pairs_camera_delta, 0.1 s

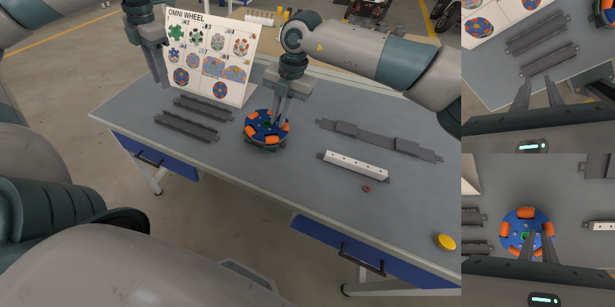R 153 -106 618, 0 60 80, 81 47 -35, 17. L -217 -229 599, 0 60 80, 71 56 -42, 35. Base. Camera 524, 0 -60 -80

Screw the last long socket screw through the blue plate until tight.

R: position x=-1 y=+0 z=+0 rotation rx=-0.1 ry=-21.1 rz=-27.9 | L: position x=+0 y=+0 z=+0 | base forward=+0 left=+0 turn_left=+0.0
